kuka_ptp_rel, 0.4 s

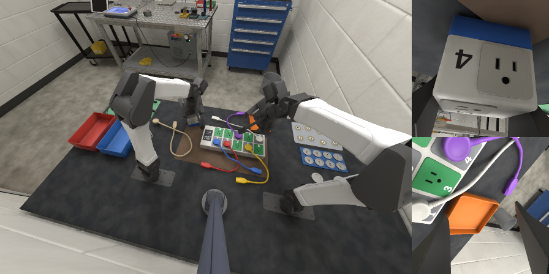R joints 31 -8 115 41 98 68, 353 -104 129, 51 15 -85, 51 74 44, 75. L joints 21 12 111 37 113 46, 420 205 41, 44 26 -86, -49 87 1, 71. Camera -91 15 633, 54 12 -83, 21 -98 0

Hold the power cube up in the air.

R: PTP_REL {A1 14.55, A2 8.18, A3 -4.47, A4 -6.71, A5 8.55, A6 -10.20}
L: GRIP(63.4)
